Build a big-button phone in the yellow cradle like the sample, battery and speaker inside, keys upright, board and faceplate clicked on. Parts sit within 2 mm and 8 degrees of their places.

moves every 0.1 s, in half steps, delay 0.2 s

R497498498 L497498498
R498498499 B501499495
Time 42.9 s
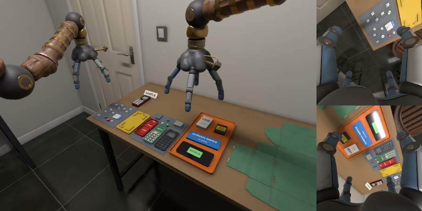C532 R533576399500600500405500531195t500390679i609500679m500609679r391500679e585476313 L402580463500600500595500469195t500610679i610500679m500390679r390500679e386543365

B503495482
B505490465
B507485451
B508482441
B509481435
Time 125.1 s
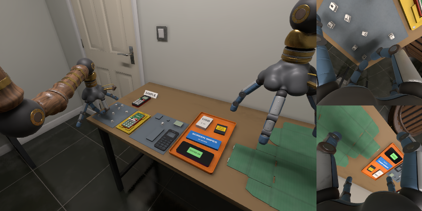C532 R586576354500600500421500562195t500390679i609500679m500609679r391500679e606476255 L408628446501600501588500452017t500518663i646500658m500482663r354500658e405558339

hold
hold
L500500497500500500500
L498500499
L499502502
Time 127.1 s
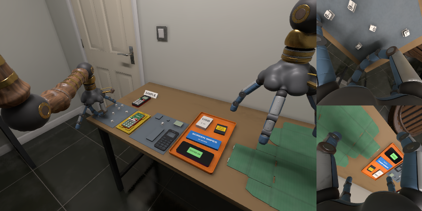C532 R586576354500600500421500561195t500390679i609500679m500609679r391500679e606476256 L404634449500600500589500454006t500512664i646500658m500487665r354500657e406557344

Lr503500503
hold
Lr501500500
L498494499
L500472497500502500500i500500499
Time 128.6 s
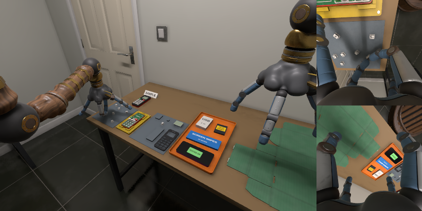C532 R586576354500600500421500562195t500390679i609500679m500609679r391500679e606476256 L420626443499600508506508400007t500513663i643500661m500487663r362500665e404559335

L543500481506586509500
L543500481506586512500
L544500480506586512500
L544500480506584512500
L543498481507584515500
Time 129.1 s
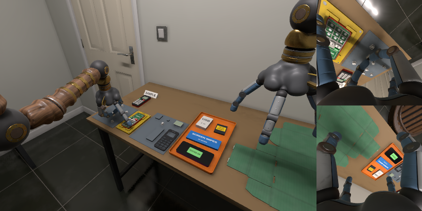C532 R586576354500600500421500561195t500390679i609500679m500609679r391500679e606476256 L432626438499599515430510430007t500513663i642500661m500487663r362500665e401559328

L543500481506586516500
L541500480506586516500
L543500481507584517500
L543500481506582519500
L537506482504574518500
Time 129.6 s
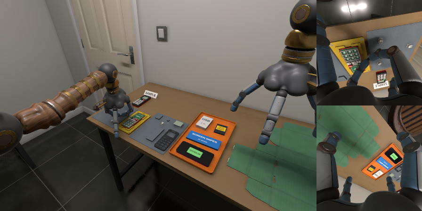C532 R586576354500600500421500561195t500390679i609500679m500609679r391500679e606476256 L444626433499598521400498504007t500513663i642500661m500487663r362500665e399559324

L530512485504562515500
L516512492504536508500
L504508498502512501500
hold
hold
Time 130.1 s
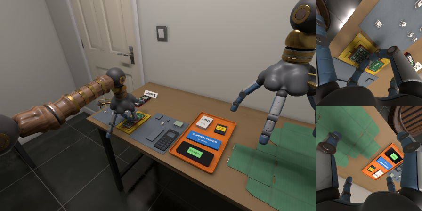C532 R586576354500600500421500561195t500390679i609500679m500609679r391500679e606476256 L453628429499597526417484554007t500513663i642500661m500487663r362500665e397559323

hold
L497502498
L497506498500498500500
L498506499
L497504500
L498502499
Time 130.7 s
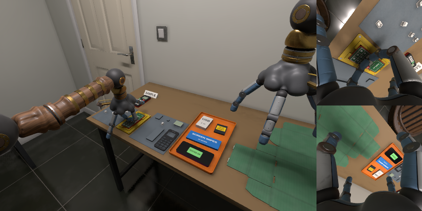C532 R586576354500600500421500561195t500390679i609500679m500609679r391500679e606476256 L453629429499597526417485554007t500513663i642500661m500487663r362500665e397559323

hold
L498500496
L499500494
hold
L498500499r495500496
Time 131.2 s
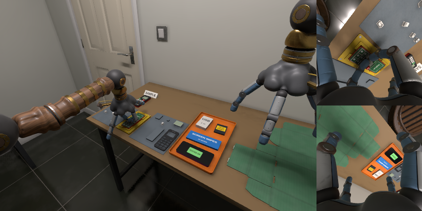C532 R586576354500600500421500562195t500390679i609500679m500609679r391500679e606476256 L453630429499597526417485554007t500513663i642500661m500487663r362500665e397559323

Lr498500499
Lt500501500m500499500r501500500
Lt500502500m500498500r502500501
Lt500503500m500497500r502500502
Li502500498m500496500r496500497
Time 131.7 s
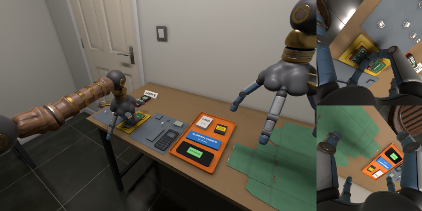C532 R586576354500600500421500561195t500390679i609500679m500609679r391500679e606476256 L453630429499597526417485554007t500514663i642500661m500487663r362500664e397559323

Lt500502500i503500497r494500495
Li503500497r493500494
Li503500498
Lr497500497
Li501500499
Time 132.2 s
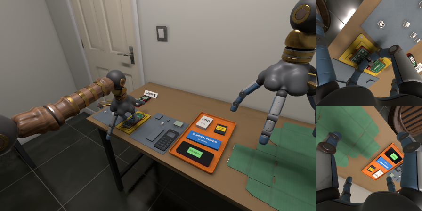C532 R586576354500600500421500561195t500390679i609500679m500609679r391500679e606476256 L453630429499597526417485554015t500517663i644500659m500483663r358500661e397559323

Lr499500499
hold
L496498499498498499500t500501500m500499500
L486486502496482495500
L474476506494462491500
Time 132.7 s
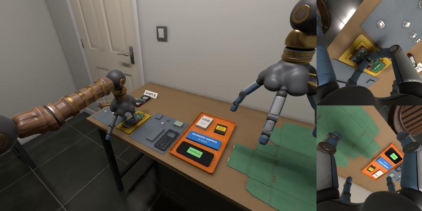C532 R586576354500600500421500561195t500390679i609500679m500609679r391500679e606476256 L453630429499597526417485554015t500517663i646500658m500483663r354500658e397559323

L459482510490442486500
L447494512487426484500
L444500514484418484500
L445502515482416487500
L445500515484416491500
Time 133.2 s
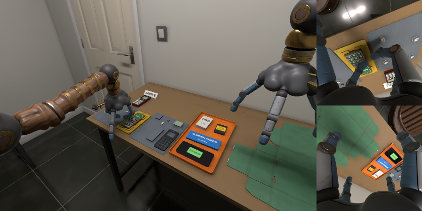C532 R586576354500600500421500561195t500390679i609500679m500609679r391500679e606476256 L445627430499598519401497515017t500518663i646500657m500482663r354500658e398559324

L446500513485418494500
L450500511486426495500
L457500509488438496500
L475500504493462500500
L489500502497484500500
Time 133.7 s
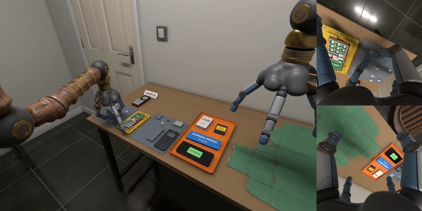C532 R586576354500600500421500561195t500390679i609500679m500609679r391500679e606476256 L430628434500600502423501436017t500518663i646500657m500482663r354500658e402559331

hold
hold
hold
hold
L501516496
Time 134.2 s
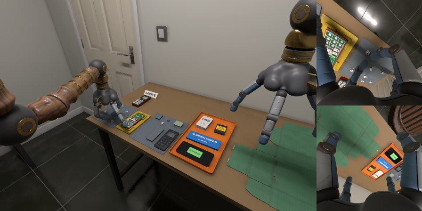C532 R586576354500600500421500561195t500390679i609500679m500609679r391500679e606476256 L428628434500600500431500427017t500518663i646500657m500482663r354500658e403559333

L506532492500502500500
L506532492
L501524496
L498512499
L498504499
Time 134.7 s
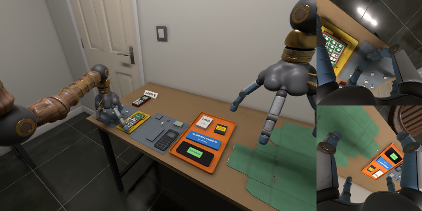C532 R586576354500600500421500561195t500390679i609500679m500609679r391500679e606476256 L429633433500600500431500428017t500518663i646500657m500482663r354500658e403559332

hold
Lt500497500m500503500
Lt500495500m500505500
Lm500505500
Lt500495500m500505500
Lt500495500m500505500
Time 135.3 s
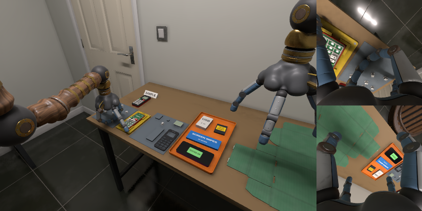C532 R586576354500600500421500561195t500390679i609500679m500609679r391500679e606476256 L429635433500600500431500428010t500515663i646500657m500485663r354500658e403559332

Lt500500499m500501499
Li498500502r502500502
Li497500503m500501498r503500502
Li497500503r503500503
Lt500499500r502500502
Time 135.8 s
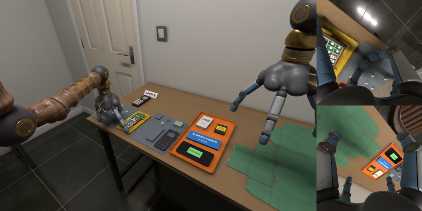C532 R586576354500600500421500561195t500390679i609500679m500609679r391500679e606476256 L429635433500600500431500428007t500513663i645500658m500487663r355500658e403559332

Li498500501
L498496499
L498474499
L501454498502494501500
L515458496506468499500
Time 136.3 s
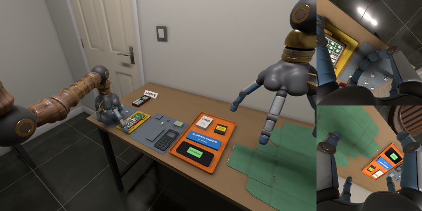C532 R586576354500600500421500562195t500390679i609500679m500609679r391500679e606476256 L429634433500600500431500428007t500513663i641500661m500487663r358500661e403559332

L531476490508442499500
L538490488510428497500i500500501
L540496489511424495500
L541500487512424494500
L540500489513424492500i501500499
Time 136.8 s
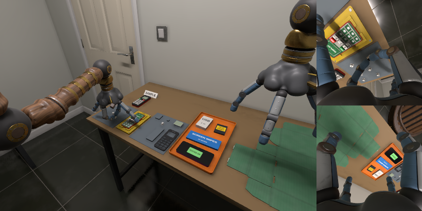C532 R586576354500600500421500562195t500390679i609500679m500609679r391500679e606476256 L436626432499600507469506405007t500513663i643500660m500487663r358500661e402559329

L540500489513424489500
L541498487512426486500
L541498487513426485500
L540500489512426484500
L535504488510430485500
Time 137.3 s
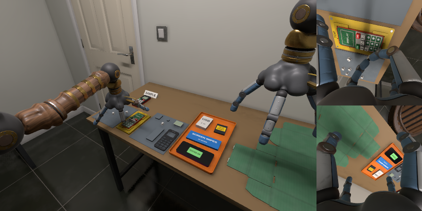C532 R586576354500600500421500561195t500390679i609500679m500609679r391500679e606476256 L448626429499598518541517410007t500513663i641500662m500487663r358500661e400559324

L531512490510438485500
L522514493508458489500
L508510496
hold
hold
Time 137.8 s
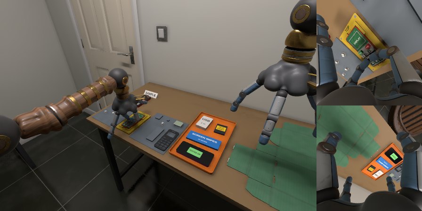C532 R586576354500600500421500561195t500390679i609500679m500609679r391500679e606476256 L456628427499597526582516444007t500513663i641500662m500487663r358500661e399559322

L497500500
L497502500
L497504500
L497506500
L497506500
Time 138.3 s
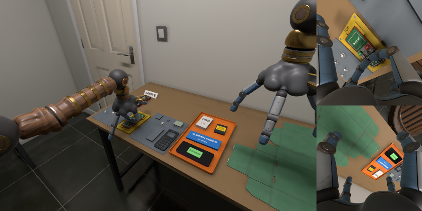C532 R586576354500600500421500561195t500390679i609500679m500609679r391500679e606476256 L456629427499597526582516445007t500513663i641500662m500487663r358500661e399559321

hold
L498500499
L498500496
L499500494
hold
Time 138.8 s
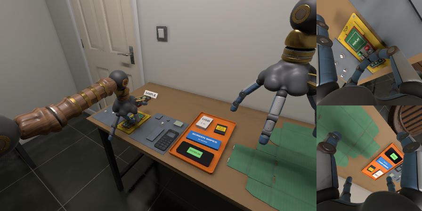C532 R586576354500600500421500562195t500390679i609500679m500609679r391500679e606476256 L456630427499597526582516445007t500513663i641500662m500487663r358500661e399559321

L498500499i502500498
Li501500499
Lt500501500i501500500m500499500
Lt500502500
Lt500503500m500498500
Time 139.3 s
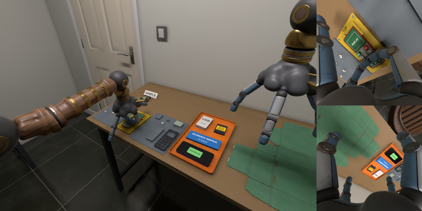C532 R586576354500600500421500561195t500390679i609500679m500609679r391500679e606476256 L456630426499597526582516445007t500513663i639500663m500487663r358500661e399559321

Lt500503500i503500498m500496500r499500499
Li504500497m500497500r498500498
Li504500497r497500497
hold
Li501500499
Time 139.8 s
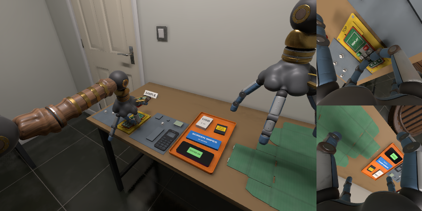C532 R586576354500600500421500562195t500390679i609500679m500609679r391500679e606476256 L456630426499597526582516445014t500517663i644500660m500483663r357500660e399559321

Li501500499r499500499
hold
Li502500498
L494496501t500501500m500499500
L480486511497500500500
L462478522493500500500t500501500i503500497
L434482544488500499500
